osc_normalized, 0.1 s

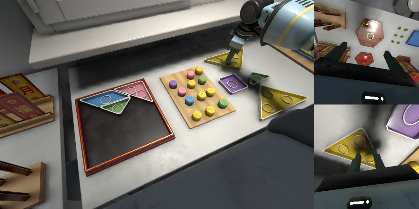R 590 -552 48, 11 -10 -99, -51 85 -14, 35. L 405 561 308, 0 0 -100, 0 100 0, 110. Base. Head -23 55. Camera 211 -28 456, 53 -22 -82, -39 -92 0

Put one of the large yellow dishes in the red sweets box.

[0.044, -0.047, -0.003, 0.050, -0.005, -0.202, -0.36, 0.000, 0.000, 0.000, 0.000, 0.000, 0.000, -1.00, 0.000, 0.000, 0.000, 0.000, 0.000]
